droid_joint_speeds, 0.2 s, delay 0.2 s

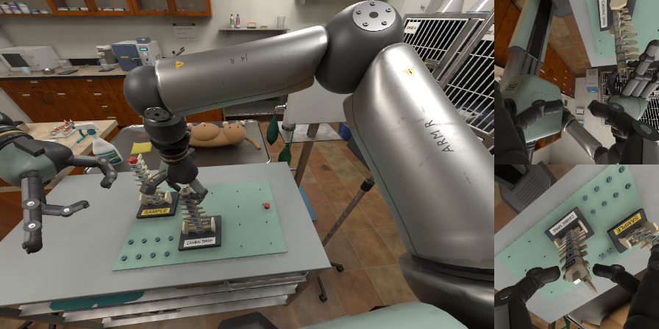R joints 123 -1 -103 94 -69 28 134, 463 107 250, 6 8 -100, 58 81 10, 42, tips 0 -31 129, 23 101 131, 0 29 131, -23 100 131. L joints 147 65 -131 109 -71 72 -61, 388 241 369, -34 -69 -64, 90 -44 0, 34, tips 0 27 129, 23 -103 129, 0 -25 131, -23 -100 131. Torso joints 782. Base. Camera 137 -12 636, 73 -14 -67, -18 -98 0

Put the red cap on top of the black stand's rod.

[0.15, -0.08, 0.15, 0.05, -0.05, 0.14, 0.15, 0.67, 0.000, 0.000, 0.000, 0.000, 0.000, 0.000, 0.000, 0.000, 0.000, 0.000, 0.000, 0.000, 0.02, 0.01, 0.00, 0.00, -0.02, 0.01, -0.01, 0.73, 0.000, 0.000, 0.000, 0.000, 0.000, 0.000, 0.000, 0.000, 0.000, 0.000, 0.000, 0.000, -0.003, 0.000, 0.000, 0.00]
